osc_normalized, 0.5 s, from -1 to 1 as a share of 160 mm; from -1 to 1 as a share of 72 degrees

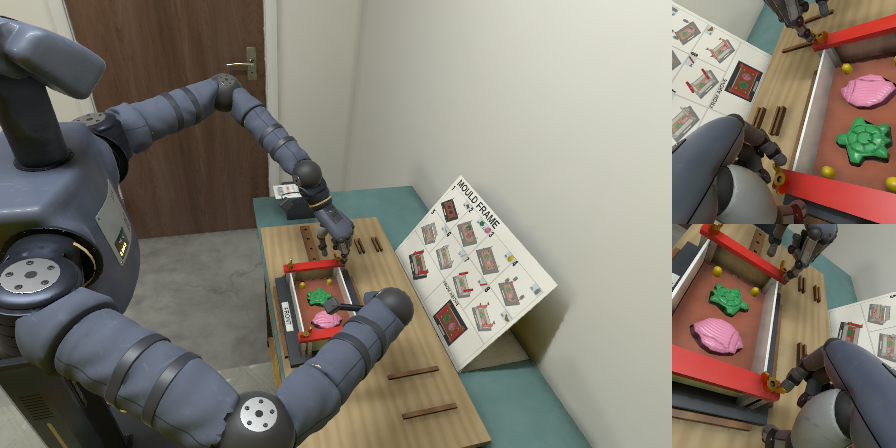R 587 -140 111, 1 0 -100, 29 96 0, 21, tips 15 23 124, 14 75 126, 6 44 74, -10 40 66, -21 39 59. L 565 106 109, 0 0 -100, -64 77 0, 23, tips 15 -24 124, 14 -79 126, 6 -43 75, -10 -40 66, -22 -39 60. Base. Camera 329 -667 847, 23 75 -62, 97 -24 7

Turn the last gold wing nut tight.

[-0.049, -0.054, -0.001, -0.002, 0.002, 0.061, 0.68, 0.000, 0.000, 0.000, 0.004, -0.025, -0.006, 0.000, 0.000, 0.000, 0.000, 0.000, 0.000, 0.000, 0.000, 0.000, -0.071, 0.037, -0.002, 0.002, -0.005, 0.074, 0.64, 0.000, 0.000, 0.000, 0.008, 0.017, -0.007, 0.000, 0.000, 0.000, 0.000, 0.000, 0.000, 0.000, 0.000, 0.000, 0.000, 0.000, 0.000]
